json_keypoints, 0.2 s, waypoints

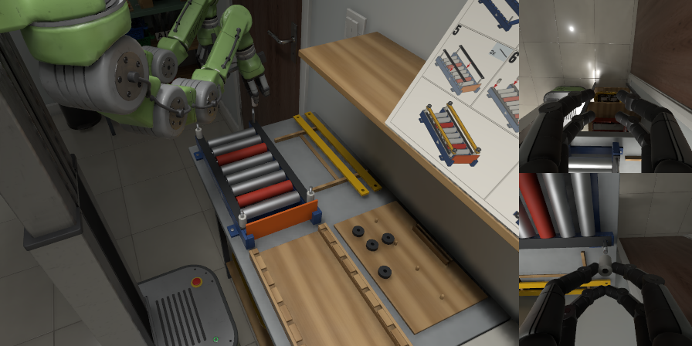R 500 233 153, 23 0 -97, 1 100 0, 14, tips 18 -15 146, 18 15 146, -18 5 143, -18 -7 143. L 434 493 150, 0 0 -100, 100 -1 0, 31, tips 18 23 147, 18 -23 147, -18 -23 147, -18 23 147. Base. Camera 118 -758 799, 25 69 -68, 92 -39 -5
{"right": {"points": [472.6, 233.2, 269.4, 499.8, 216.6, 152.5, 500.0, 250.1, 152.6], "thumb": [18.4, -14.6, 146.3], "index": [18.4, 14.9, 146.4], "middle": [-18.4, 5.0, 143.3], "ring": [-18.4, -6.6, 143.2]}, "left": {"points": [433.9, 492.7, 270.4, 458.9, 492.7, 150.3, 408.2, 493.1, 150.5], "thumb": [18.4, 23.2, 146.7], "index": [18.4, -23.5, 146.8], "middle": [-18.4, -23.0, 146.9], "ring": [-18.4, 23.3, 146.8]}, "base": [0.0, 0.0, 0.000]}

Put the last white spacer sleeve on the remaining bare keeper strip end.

{"right": {"points": [467.0, 234.7, 263.0, 493.7, 223.8, 146.1, 493.8, 243.8, 146.0], "thumb": [18.5, -3.6, 141.5], "index": [18.4, -2.8, 139.5], "middle": [-18.4, -3.1, 139.4], "ring": [-18.4, 1.0, 139.5]}, "left": {"points": [433.7, 492.6, 270.5, 458.7, 492.7, 150.4, 408.1, 493.1, 150.6], "thumb": [18.4, 23.5, 146.7], "index": [18.4, -22.9, 146.7], "middle": [-18.4, -23.1, 146.8], "ring": [-18.4, 23.4, 146.7]}}
